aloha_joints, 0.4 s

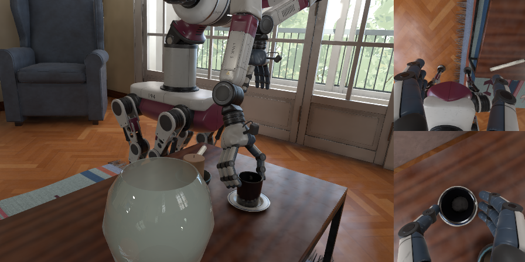R joints 131 11 -16 89 -17 28 122, 682 -451 74, 46 -19 -86, -39 -92 0, 76, tips 0 -48 145, 23 46 147, 0 46 147, -23 46 147. L joints 138 2 61 118 85 60 25, 460 -35 247, 0 0 -100, 0 -100 0, 126, tips 0 76 145, 23 -74 147, 0 -74 147, -23 -74 147. Torso joints 8. Camera 1004 -1091 424, -59 75 -31, 78 63 5
[2.417, 0.032, 1.068, 2.067, 1.485, 1.053, 0.444, 1.00, 0.000, 0.076, 0.145, 0.023, -0.074, 0.147, 0.000, -0.074, 0.147, -0.023, -0.074, 0.147, 2.284, 0.193, -0.273, 1.557, -0.292, 0.485, 2.136, 0.60, 0.000, -0.048, 0.145, 0.023, 0.046, 0.147, 0.000, 0.046, 0.147, -0.023, 0.046, 0.147, 0.008]

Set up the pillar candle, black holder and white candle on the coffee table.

[2.416, 0.032, 1.067, 2.066, 1.485, 1.053, 0.443, 1.00, 0.000, 0.076, 0.145, 0.023, -0.074, 0.147, 0.000, -0.074, 0.147, -0.023, -0.074, 0.147, 2.461, 0.126, -0.300, 1.858, -0.217, 0.496, 2.171, 0.56, 0.000, -0.044, 0.145, 0.023, 0.044, 0.147, 0.000, 0.044, 0.147, -0.023, 0.043, 0.147, 0.008]
